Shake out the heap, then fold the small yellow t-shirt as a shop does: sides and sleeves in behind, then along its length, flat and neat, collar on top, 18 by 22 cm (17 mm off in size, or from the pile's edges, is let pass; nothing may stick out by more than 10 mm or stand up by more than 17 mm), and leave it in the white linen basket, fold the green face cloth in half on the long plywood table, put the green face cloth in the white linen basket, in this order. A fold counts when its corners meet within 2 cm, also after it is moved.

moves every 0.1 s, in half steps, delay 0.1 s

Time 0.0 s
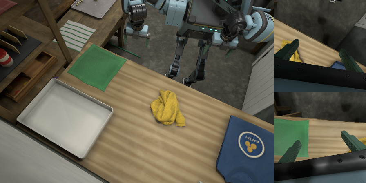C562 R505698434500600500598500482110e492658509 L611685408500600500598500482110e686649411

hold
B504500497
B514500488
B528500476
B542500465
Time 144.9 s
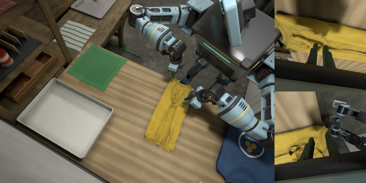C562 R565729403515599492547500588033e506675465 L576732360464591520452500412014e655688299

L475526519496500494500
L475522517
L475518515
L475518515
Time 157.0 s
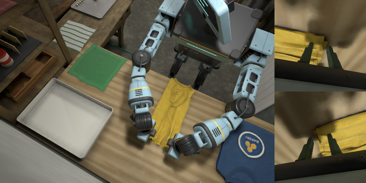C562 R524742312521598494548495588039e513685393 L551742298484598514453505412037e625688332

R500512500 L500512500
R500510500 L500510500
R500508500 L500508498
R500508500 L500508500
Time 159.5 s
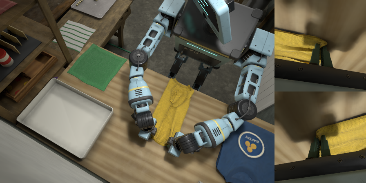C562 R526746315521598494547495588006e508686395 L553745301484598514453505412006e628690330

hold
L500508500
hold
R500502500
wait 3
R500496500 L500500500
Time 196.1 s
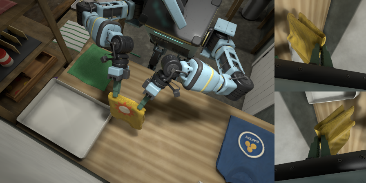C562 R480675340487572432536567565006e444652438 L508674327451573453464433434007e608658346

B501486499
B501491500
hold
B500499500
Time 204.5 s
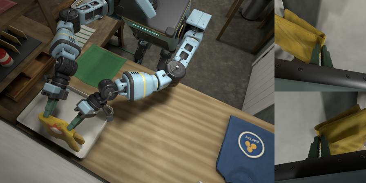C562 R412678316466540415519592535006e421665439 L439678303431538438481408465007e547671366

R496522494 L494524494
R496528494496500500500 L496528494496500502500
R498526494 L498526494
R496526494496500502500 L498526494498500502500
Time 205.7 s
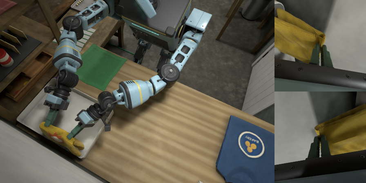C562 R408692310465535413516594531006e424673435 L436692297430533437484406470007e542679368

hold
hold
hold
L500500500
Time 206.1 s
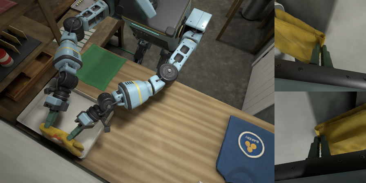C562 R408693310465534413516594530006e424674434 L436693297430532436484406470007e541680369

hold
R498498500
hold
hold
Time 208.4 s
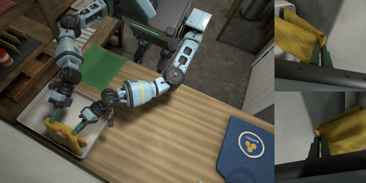C562 R411695316464539416519592535006e419673439 L439695303431538438481408465007e549681365

R511512526508500498500 L513510525506500496500e522496491
R513512525508502498500 L513512525506500496500e518496491
R513512525508502496500 L515512523508500496500
R513518525510502496500 L515514525510500496500
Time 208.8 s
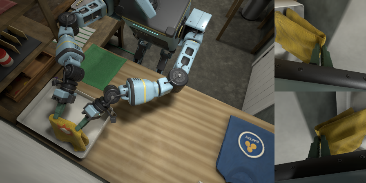C562 R414697322464545418521589540006e416672442 L442697309432543440479411461007e553680363

R513516525512500495490 L513516525512500495500
R515518525512500493500e492488510 L513520525512500493500
R513522525512500493500 L513522525512500491500
R513524525514500493500 L515524525512500493500
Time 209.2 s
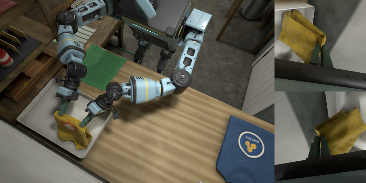C562 R417701327466552422525585546005e414671444 L445701314434550444475415454007e556680362

R511528528514500493500 L513528525514500493500
R509530528514500493500 L511528524514500493500
R503532528514502491500 L507528526512502491500
R501534526514502491500 L507530526512500491500
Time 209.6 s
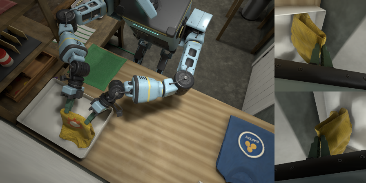C562 R422706332469561427528579554005e413671445 L449706319437558449471421446007e559681361

R499538526514502493500 L507534524514500491500
R501542526514502493500 L505538522514500493500
R501546524514502493500 L505540520512500493500
R501546522514500493500 L503540520512500491500
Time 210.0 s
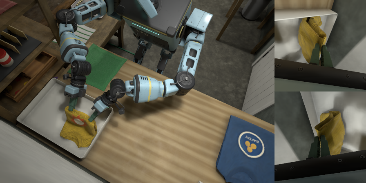C562 R424712337471569433533573560005e412672446 L452713325440566454467428439006e560683361

R501546520516500493500 L505542520514500491500
R501546520516502491500 L503542520514500491500
R505546518514502491500 L505540518514500493500
R505544518516500493500e502504498 L505540518514500491500
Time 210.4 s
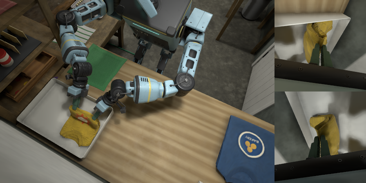C562 R426721342474576441536565567005e412675446 L454721329444573461464435433006e560686361

R505544520516500493500 L507542518516500491500e502506500
R507540518516500491500 L505542518516500491500
R505542518518500489500 L507540516516500491500
R505540516518500491500 L505538516516500491500
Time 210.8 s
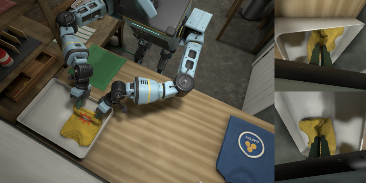C562 R428728347478583449539556573005e412677446 L457728334448579469461445426006e561688361

R505532514516500491500 L503528512514500491500
R502520506 L500518506510500494500
R498510500504500498500
hold
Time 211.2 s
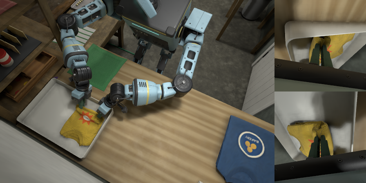C562 R430734350483589457542546578005e413679445 L458734337452585476458454422006e560690361

hold
L498502498
hold
L498504498
L496504498
hold
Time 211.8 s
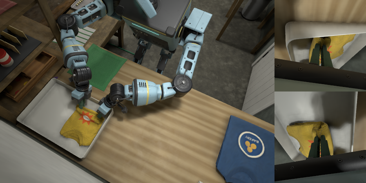C562 R430735350483589458542545578005e413679445 L458734337453585477458455422006e560690361

hold
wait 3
R498500498 L498500496500500502500
R496490492494500502500 L496492490494500504500
R491478486488500505500 L491480484490500504500
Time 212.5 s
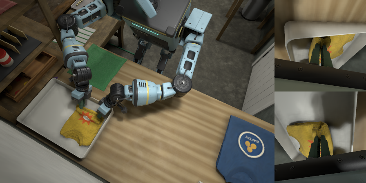C562 R430735350483589457542546578005e413679445 L458734336452584476458454422006e560690361

R485466481486500507500 L487470483486500507500
R481460479486500507500 L485466481486500507500
R483460475486500507500 L485466477486500507500
R481458473484500507500e500480500 L483462475486500507500
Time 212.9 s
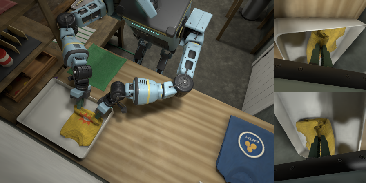C562 R428728346479584449540555574005e412677446 L456727333448579468461444427006e560688361

R483458473484500507500e502478498 L483464475486500507500
R496504496500500500500 L500516502504500498500
hold
hold
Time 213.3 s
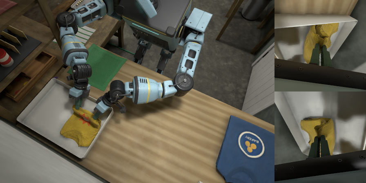C562 R428726345478582447539557572005e412676446 L455725332447577466461442428006e560686361

hold
L496506498
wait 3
B500501499
B500503498
R498504496500498500500 L498504496500498500500 B500505496
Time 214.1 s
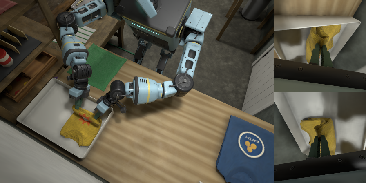C562 R427726345478582447539557572005e412676445 L455725332447577466461442428006e560687361

R500506494502496500500 L502502496500496500500 B500507493
R502502496500496500500 L504500498500496500500 B501509490
R504498496500496500500 L506498500500496500500 B501511489
R504500496500496500500 L506500500500496500500 B501513488
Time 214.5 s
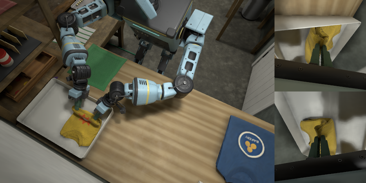C562 R427727345478582448539557573005e414677446 L455726331447578466461442428006e560687359

R506500494500494500500 L506500500500494500500 B501514487
R504500494500494500500 L506500500500494500500 B501515485
R504500494500494500500 L506500500500494500500 B501516485
R504500494500494500500 L508500500500494500500 B501516485
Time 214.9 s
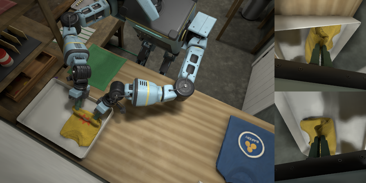C562 R427727345478582448539557573005e418677447 L455726331447578466461442428006e561687354

R504498492500494500500 L508500498500494500500 B501515485
R504500494500494500500 L506500500500494500500 B501514486
R502500496 L504500500500494500500 B501514487
R502500496500496500500 L504500500 B501513488
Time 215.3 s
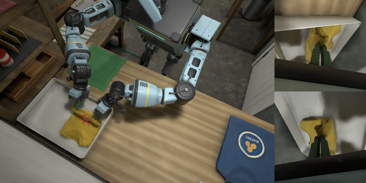C562 R427727345478582448539557573005e422677449 L455726332447578466461442428006e561687350

R504500494500496500500 L506500498500496500500 B501511489
R504500496500496500500 L504500500 B501509491
L502500502500498500500 B501506494
R500500500500498500500 L502500500500498500500 B501504496
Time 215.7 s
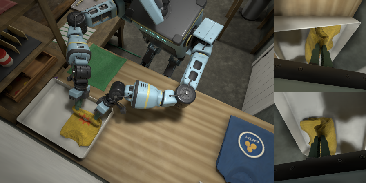C562 R427727345478582448539557573005e425677449 L455726331447577466461442428006e561687346

L500500500
hold
R500500500
hold
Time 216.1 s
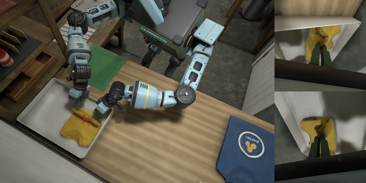C562 R427727345478582448539557573005e426677449 L455726331447578466461442428006e561687345

hold
R496490494496500502500 L498490494496500502500
R491478488490500504500 L493480488492500502500
R489468482488500505500 L489472484490500504500
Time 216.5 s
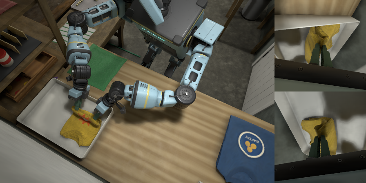C562 R427725344477581446538558571005e426677449 L454724331446576465462440429006e561687345

R489466480488498505500 L489468482490500504500
R489464478488498505500 L489466482490498504500
R487466481488500505500 L489466480490498504500
R487466481488500505500 L487468481488500505490
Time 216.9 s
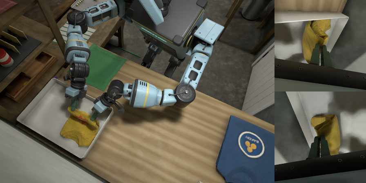C562 R424718340475575439536566566005e426676449 L452717327444572459464434434006e559684346

R487466479486500507500 L487466481486500505500
R489464476486500507500 L487466479486498507500
R489464478486498507500 L487464477486498507500
R487464479484498507500 L487464477486500507500
